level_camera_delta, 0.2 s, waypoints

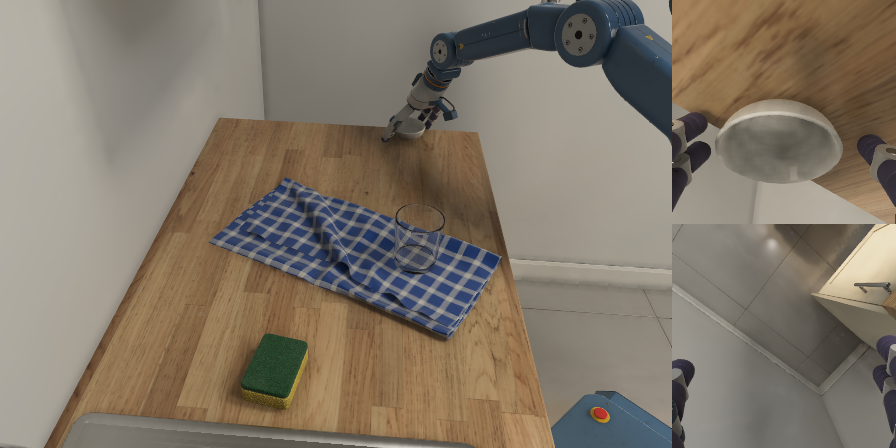R 534 420 1382, -3 100 -7, -79 -7 -61, 126, tips 0 -75 146, 12 74 147, -12 74 147. L 175 621 1203, -28 90 32, -76 0 -65, 108, tips 0 63 146, 12 -62 146, -12 -62 146. Camera 646, 1 60 80, 100 -2 0

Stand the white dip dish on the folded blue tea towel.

R500500500t500500500i500500500m500500500 L499497502501500501499t500500500i500500501m500500500
